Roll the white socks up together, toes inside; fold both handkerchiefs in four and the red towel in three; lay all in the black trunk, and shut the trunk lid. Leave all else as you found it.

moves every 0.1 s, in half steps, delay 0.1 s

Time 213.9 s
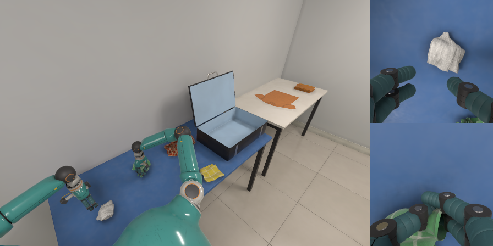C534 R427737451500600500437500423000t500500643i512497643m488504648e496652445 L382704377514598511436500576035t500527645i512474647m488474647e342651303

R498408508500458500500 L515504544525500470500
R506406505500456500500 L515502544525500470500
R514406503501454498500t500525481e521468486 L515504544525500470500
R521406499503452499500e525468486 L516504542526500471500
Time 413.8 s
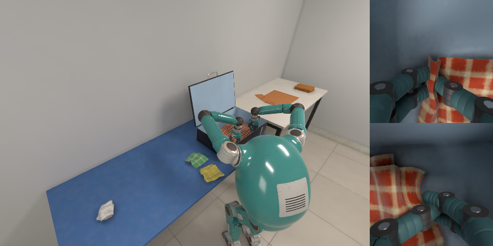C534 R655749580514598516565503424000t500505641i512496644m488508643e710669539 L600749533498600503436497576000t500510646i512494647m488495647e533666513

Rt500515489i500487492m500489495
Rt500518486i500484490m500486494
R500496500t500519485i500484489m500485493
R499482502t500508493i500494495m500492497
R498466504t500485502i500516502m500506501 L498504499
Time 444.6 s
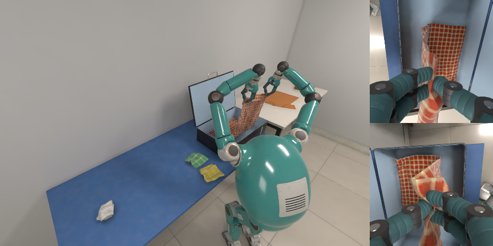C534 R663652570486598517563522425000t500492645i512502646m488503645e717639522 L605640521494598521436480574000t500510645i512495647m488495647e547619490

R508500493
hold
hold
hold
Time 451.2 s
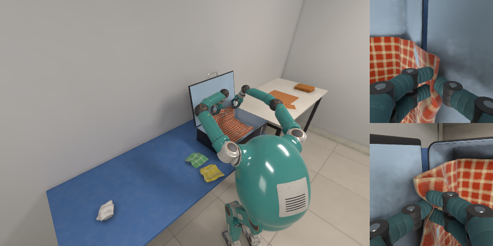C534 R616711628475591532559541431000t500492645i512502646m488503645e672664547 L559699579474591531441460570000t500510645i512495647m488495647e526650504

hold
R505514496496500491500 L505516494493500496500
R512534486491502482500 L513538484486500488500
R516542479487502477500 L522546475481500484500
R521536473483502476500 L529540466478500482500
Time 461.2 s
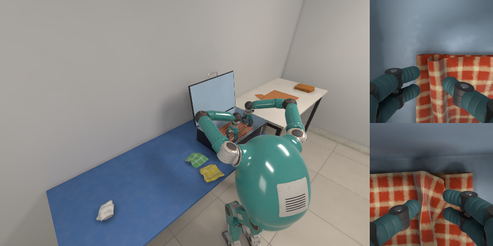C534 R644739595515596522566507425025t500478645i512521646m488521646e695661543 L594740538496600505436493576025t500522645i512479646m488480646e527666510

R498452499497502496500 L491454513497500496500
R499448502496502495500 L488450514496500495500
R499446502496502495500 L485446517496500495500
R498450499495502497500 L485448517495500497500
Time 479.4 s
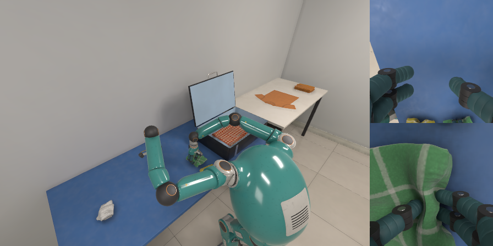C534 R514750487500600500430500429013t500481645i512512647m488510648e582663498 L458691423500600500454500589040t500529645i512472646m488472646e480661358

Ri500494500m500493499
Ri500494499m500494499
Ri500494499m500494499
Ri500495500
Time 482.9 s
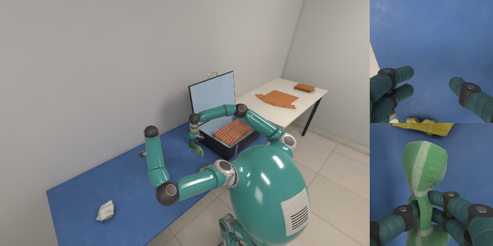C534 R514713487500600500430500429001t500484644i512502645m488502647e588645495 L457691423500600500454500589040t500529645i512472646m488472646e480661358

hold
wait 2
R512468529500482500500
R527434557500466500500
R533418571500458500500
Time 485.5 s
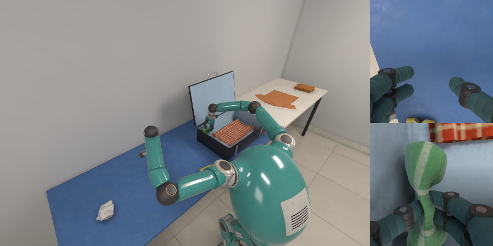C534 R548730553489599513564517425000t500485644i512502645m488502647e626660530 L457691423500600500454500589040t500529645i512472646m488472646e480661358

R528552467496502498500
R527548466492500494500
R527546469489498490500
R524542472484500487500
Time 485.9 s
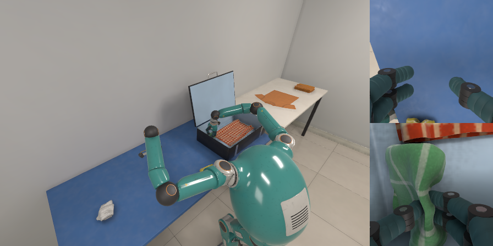C534 R553740547491599510563513424000t500485644i512502645m488502647e629662531 L457691423500600500454500589040t500529645i512472646m488472646e480661358

R522538475482500486500
R513522484
R504506493497500496500m500473483
hold
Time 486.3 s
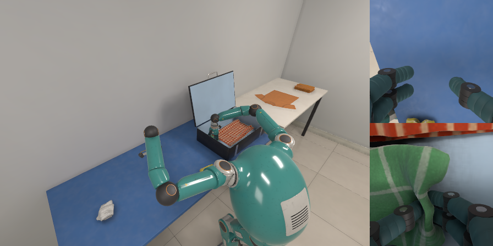C534 R558748542499600500564501423000t500485643i512502645m488502647e628667532 L457691423500600500454500589040t500529645i512472646m488472646e480661358

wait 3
R500502500
hold
hold
R500502500
hold
hold
Rt500528484i500478487m500474483
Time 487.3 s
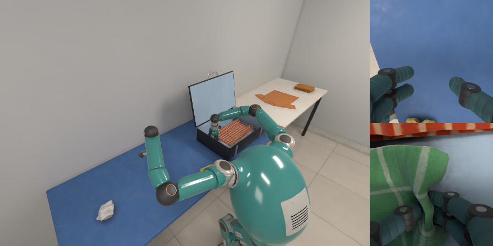C534 R558748542500600500564500423000t500485643i512502645m488502647e628667532 L457691423500600500454500589040t500529645i512472646m488472646e480661358

Rt500518491i500490493m500487490
Rt500496500i500514501m500513499
Rt500480502i500530501m500526500
Rt500475503i500533501m500533500
Ri500523500m500525500
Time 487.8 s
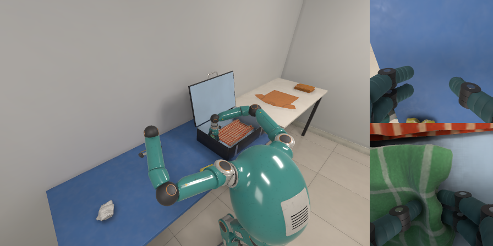C534 R558748542500600500564500423028t500475644i512521646m488519647e628667532 L457691423500600500454500589040t500529645i512472646m488472646e480661358

Rt500492501i500510500m500512500
Rt500499500i500502500
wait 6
R500502500
hold
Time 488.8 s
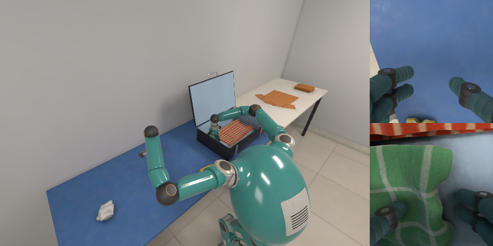C534 R558748542500600500564500423056t500463645i512536646m488536647e628667532 L457691423500600500454500589040t500529645i512472646m488472646e480661358

hold
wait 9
R500496500
R500470500e505480498
R500440500e506460492
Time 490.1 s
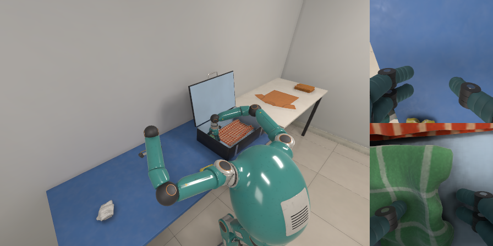C534 R558748541500600500564500423056t500463645i512536646m488536647e628667532 L457691423500600500454500589040t500529645i512472646m488472646e480661358

R500424500e511460492
R501430498e508468493
R501456498
hold
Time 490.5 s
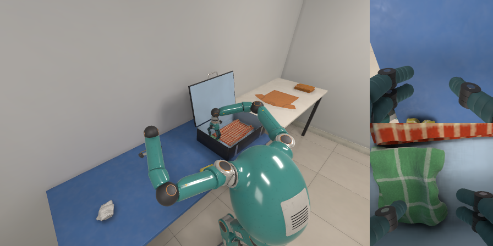C534 R558733541500600501564501423056t500463645i512536646m488536647e630659531 L457691423500600500454500589040t500529645i512472646m488472646e480661358

R500500500
R499500502
R500502500t500504500i500496500m500496500
R501510498t500512500i500488500m500488500
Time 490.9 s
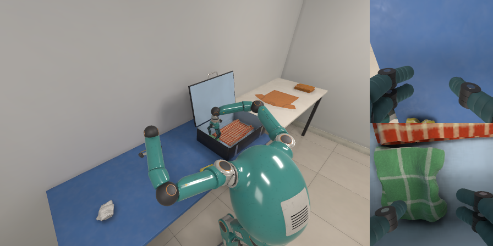C534 R558732541500600500564500423055t500464645i512535646m488536647e630658530 L457691423500600500454500589040t500529645i512472646m488472646e480661358

R502516496t500512500i500488500m500488500
R502518496t500504499i500497499m500497499
R502520496t500515496i500489498m500488497
R502520496t500504499i500498499m500497499
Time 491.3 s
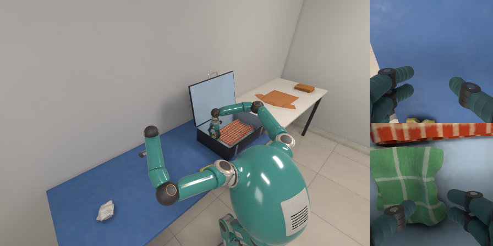C534 R558735541500600500564500423036t500474645i512526646m488526646e630659531 L457691423500600500454500589040t500529645i512472646m488472646e480661358

R501520498t500513496i500489498m500489498
R498522499t500495502i500501501m500502501
R497524501
R495526506
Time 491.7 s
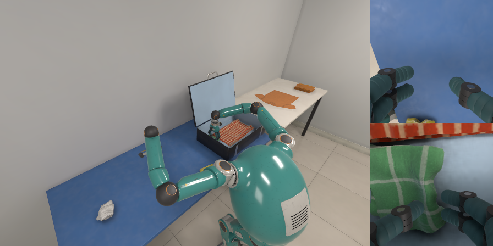C534 R558740540500600500564500423022t500481644i512520645m488520645e629661531 L457691423500600500454500589040t500529645i512472646m488472646e480661358

R492524511m500502501
R487518516
R486514518
R487512516
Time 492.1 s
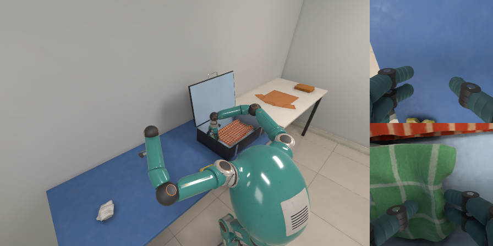C534 R556745543500600500564500423030t500476645i512522646m488523647e627665531 L457691423500600500454500589040t500529645i512472646m488472646e480661358

R488512514
R489514512
R491516509
R495512504
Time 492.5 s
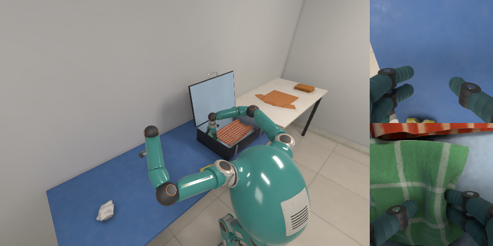C534 R553747546500600500564500423030t500476645i512522646m488523647e624668531 L457691423500600500454500589040t500529645i512472646m488472646e480661358

hold
hold
Ri500501501
R499500502
R498502504
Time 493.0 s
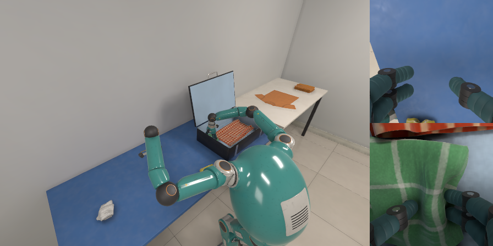C534 R553749546500600500564500423030t500476645i512523646m488523647e623669531 L457691423500600500454500589040t500529645i512472646m488472646e480661358

R496506503
hold
hold
hold
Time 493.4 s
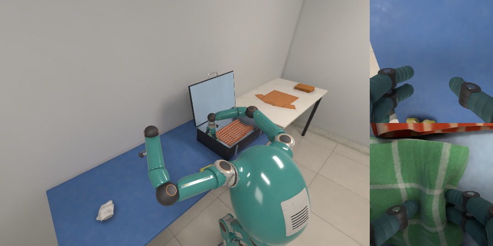C534 R553749547500600500564500423030t500476645i512523647m488523647e622669531 L457691423500600500454500589040t500529645i512472646m488472646e480661358

R503504499t500490500i500509500m500508500
R504504497t500480500i500519499m500516500
R505504496t500479499i500522499
R505504494t500484499i500519499
R505504494t500490499i500512499
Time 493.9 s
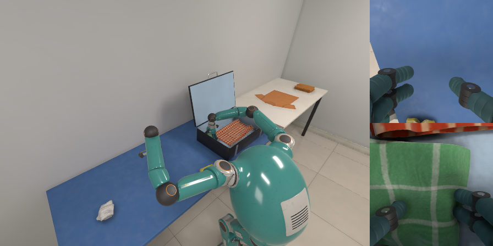C534 R553749546500600500564500423059t500460645i512537646m488535647e623669531 L457691423500600500454500589040t500529645i512472646m488472646e480661358

R505502496t500497500i500502500m500499500
R505502496t500512500i500489500m500492499
R505502496t500527497i500478499m500483497
R505502496t500537492i500471496m500476495
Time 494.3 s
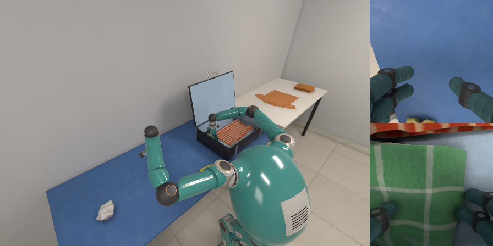C534 R554749545500600500564500423061t500459645i512541646m488533646e624669531 L457691423500600500454500589040t500529645i512472646m488472646e480661358

R505502496i500476495m500480495
R505500496t500514497i500485498m500487498
R503500495t500501502i500495501m500495501
R502500496t500495505i500500503m500499503
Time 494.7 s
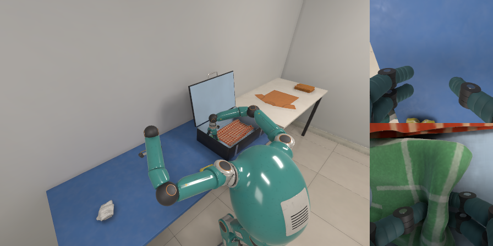C534 R555749544500600500564500423006t500489639i512514642m488511642e625668532 L457691423500600500454500589040t500529645i512472646m488472646e480661358

Rt500494504i500502502m500501502
Rt500496503i500502502m500501502
Rt500497502
R500500500m500501501
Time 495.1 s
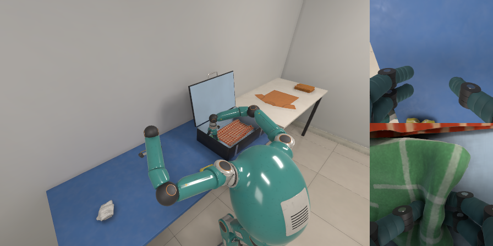C534 R555749544500600500564500423013t500484643i512516645m488512645e625668532 L457691423500600500454500589040t500529645i512472646m488472646e480661358

hold
R500496500t500498502i500501501m500501501
R500476500t500497501
R500458500t500498501
R500450500m500503500
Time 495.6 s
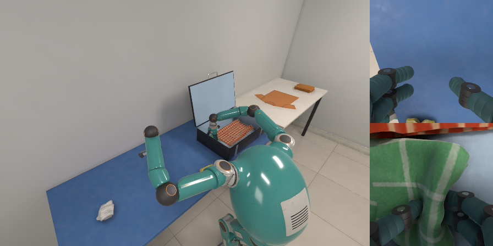C534 R555747544500600500564500423017t500482645i512518646m488513646e626667531 L457691423500600500454500589040t500529645i512472646m488472646e480661358

R500450500t500491500i500509500m500513500e503472495
R500450500t500483500i500517500m500521500e504468493
R500456500t500481500i500519500m500522500
R500476500i500514500
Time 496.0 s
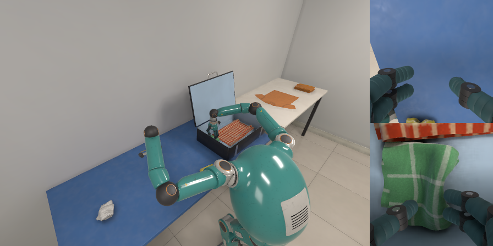C534 R555736544500600501564500423035t500473645i512525647m488524646e627661530 L457691423500600500454500589040t500529645i512472646m488472646e480661358

hold
hold
hold
Rt500506500i500494500m500494500
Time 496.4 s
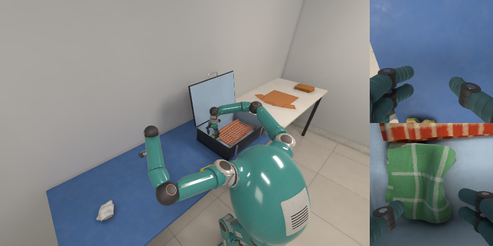C534 R555733544500600500564500423062t500460645i512539647m488539646e627659530 L457691423500600500454500589040t500529645i512472646m488472646e480661358

R501502498t500512500i500488500m500488500
Rt500512500i500488500m500488500
Rt500512500i500488500m500488500
Rt500512500i500487500m500488500
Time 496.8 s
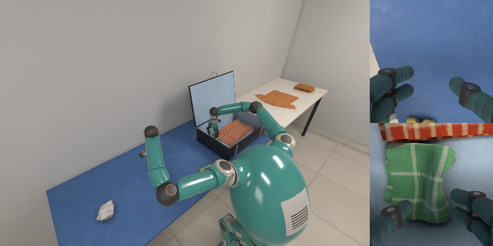C534 R555733544500600500564500423040t500471645i512528647m488528646e627659530 L457691423500600500454500589040t500529645i512472646m488472646e480661358

Rt500512500i500487500m500489500
Ri500492500m500492500
Rt500510497i500492497m500492498
Rt500504500i500496500m500496500
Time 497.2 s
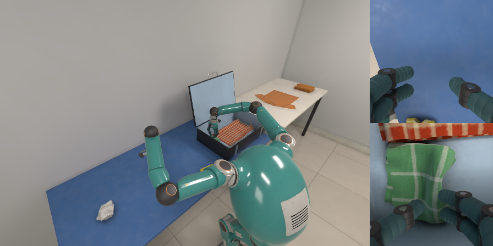C534 R555733544500600500564500423014t500484645i512515647m488516646e627659530 L457691423500600500454500589040t500529645i512472646m488472646e480661358

Rt500507497i500493498m500495498
Rt500498501i500501501m500502501
Rt500503499i500498499m500498499
Rt500511495i500491496m500491497
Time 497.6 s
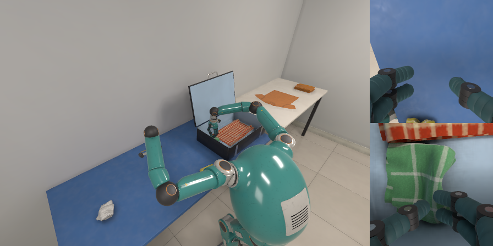C534 R555733544500600500564500423006t500489644i512511646m488513646e627659530 L457691423500600500454500589040t500529645i512472646m488472646e480661358

Rt500497501i500501501m500502501
R501502498t500494503m500502502
hold
hold
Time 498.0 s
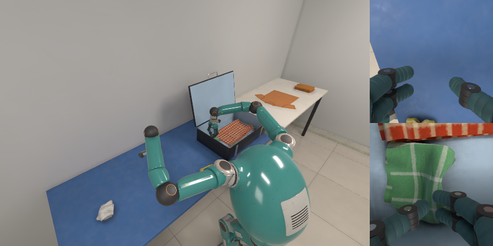C534 R556734543500600500564500423007t500488645i512511646m488512646e627660530 L457691423500600500454500589040t500529645i512472646m488472646e480661358

hold
R501502498
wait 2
R500502500
R503502499
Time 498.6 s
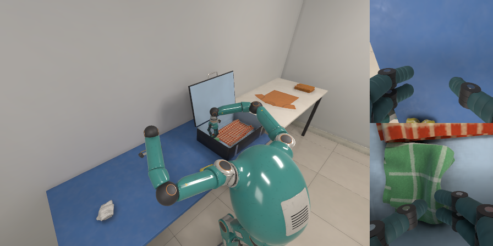C534 R556734543500600500564500423008t500487646i512512647m488512647e627660530 L457691423500600500454500589040t500529645i512472646m488472646e480661358

hold
hold
R500502500
R501502498
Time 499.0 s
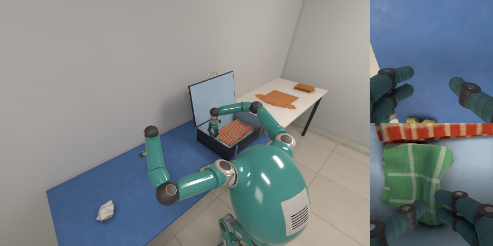C534 R556734543500600500564500423008t500487646i512512647m488512647e628660530 L457691423500600500454500589040t500529645i512472646m488472646e480661358

hold
R500504500
R500516500
R500526500
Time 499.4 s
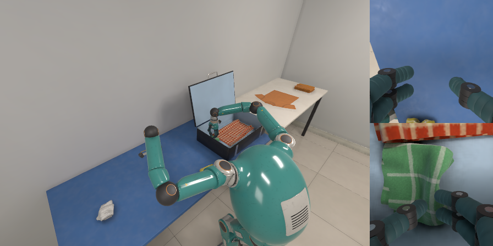C534 R556736543500600500564500423008t500487646i512512647m488512647e628660531 L457691423500600500454500589040t500529645i512472646m488472646e480661358

R500528500
R497526501
R495520504
R494516508
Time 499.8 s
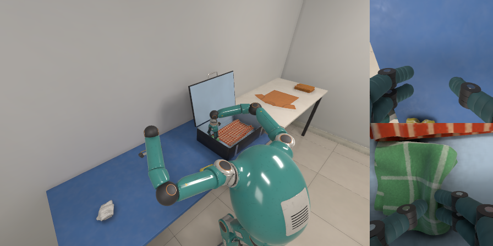C534 R556741543500600500564500423008t500487646i512512647m488512647e627663531 L457691423500600500454500589040t500529645i512472646m488472646e480661358

R493512510
R493510510
R490508511
R491510509
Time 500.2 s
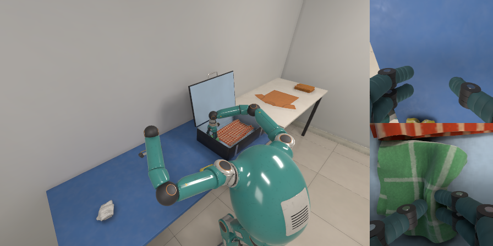C534 R554743545500600500564500423008t500487646i512512647m488512647e625665531 L457691423500600500454500589040t500529645i512472646m488472646e480661358

R493510510
R494510508
hold
hold
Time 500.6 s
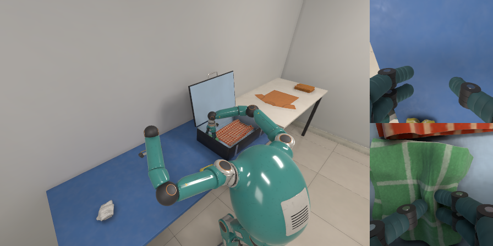C534 R553745547500600500564500423008t500487646i512512647m488512647e623667531 L457691423500600500454500589040t500529645i512472646m488472646e480661358

R500500500
hold
R500502500
R500506500
R500510500
R500510500
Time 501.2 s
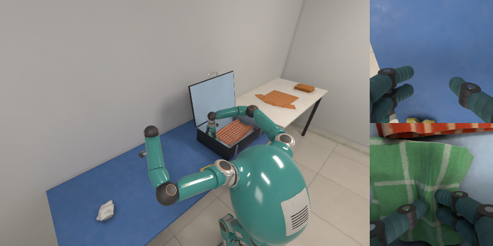C534 R553746547500600500564500423008t500487646i512512647m488512647e622668531 L457691423500600500454500589040t500529645i512472646m488472646e480661358

R502508501t500494500i500506500m500506500
Rt500493500i500509500m500508500
R503502499m500509500
R502502496m500507500
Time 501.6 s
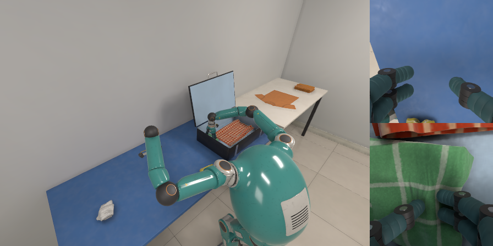C534 R553748547500600500564500423016t500482646i512516647m488516646e622668531 L457691423500600500454500589040t500529645i512472646m488472646e480661358

R502502496i500502500
R502502496
hold
R504502497m500500501
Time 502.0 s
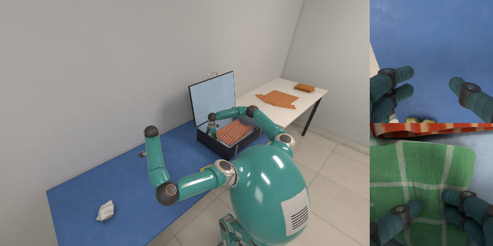C534 R553748546500600500564500423024t500480646i512520646m488522646e623668531 L457691423500600500454500589040t500529645i512472646m488472646e480661358

Ri500500501
R502502496m500499501
R502502496
Rm500499500
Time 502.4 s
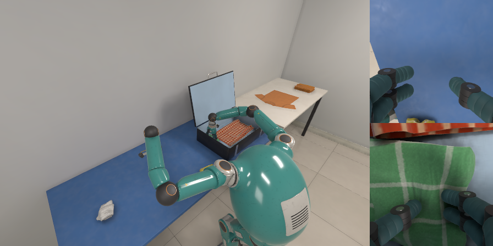C534 R554748546500600500564500423023t500480646i512519647m488521647e624668531 L457691423500600500454500589040t500529645i512472646m488472646e480661358

Ri500501500
Ri500501500
hold
R500494500t500496500i500506500m500504500
R500476500i500507500
R500456500t500495500i500507500m500506500
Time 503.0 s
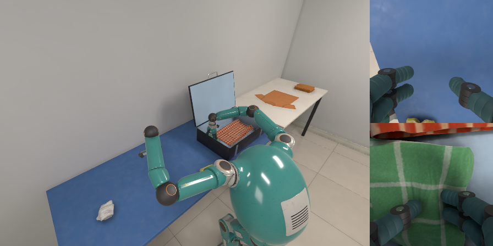C534 R554748545500600500564500423024t500479646i512519647m488520647e624668531 L457691423500600500454500589040t500529645i512472646m488472646e480661358

R502440496t500490500i500510500m500510500
R505430496
R505420494
R507410490i500502500
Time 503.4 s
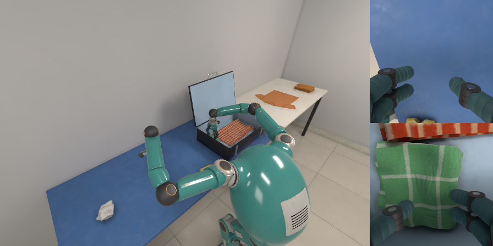C534 R554736545500600501564500423043t500469646i512530647m488530647e626662530 L457691423500600500454500589040t500529645i512472646m488472646e480661358

R508402489e514450487
R509400487e511446483
R509400487
R508412489
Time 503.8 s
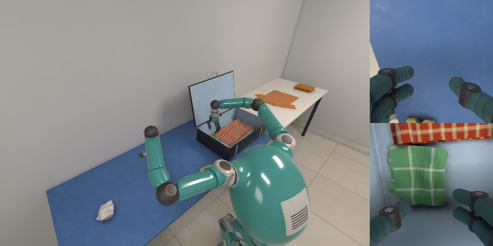C534 R556715543500600501564501423048t500467646i512532647m488532647e629651528 L457691423500600500454500589040t500529645i512472646m488472646e480661358

R505450494
hold
hold
hold
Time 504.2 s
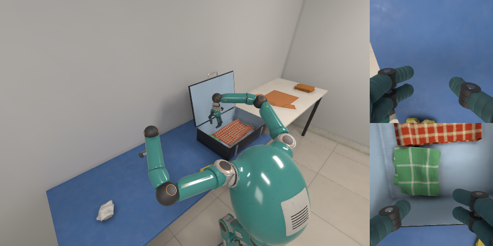C534 R557703541500600501564500424048t500467646i512532647m488532647e630646526 L457691423500600500454500589040t500529645i512472646m488472646e480661358

R489500456500480500500
R478500412500460500500
R471500390500452500500
R473500391498452499500
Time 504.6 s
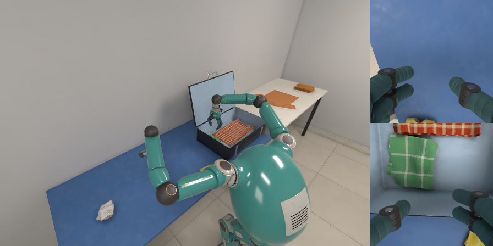C534 R555703529500600501578501437048t500467646i512532647m488532647e628644524 L457691423500600500454500589040t500529645i512472646m488472646e480661358

R475500392498452499500e469486482
R475502392498454499500
R474508394500454500500
R475514397500454500500
